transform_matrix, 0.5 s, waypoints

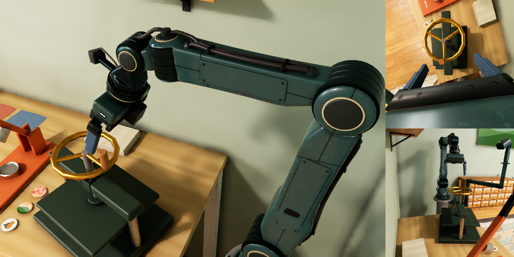R 274 225 355, 32 26 -91, 61 -79 -1, 110. Camera -295 286 843, 69 -29 -66, -39 -92 0
matrix: 0.725 0.610 0.321 0.274 0.552 -0.792 0.259 0.225 0.412 -0.011 -0.911 0.355; gripper: 0.110

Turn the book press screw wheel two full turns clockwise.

matrix: 0.641 0.689 0.339 0.261 0.609 -0.725 0.321 0.250 0.467 0.000 -0.884 0.339
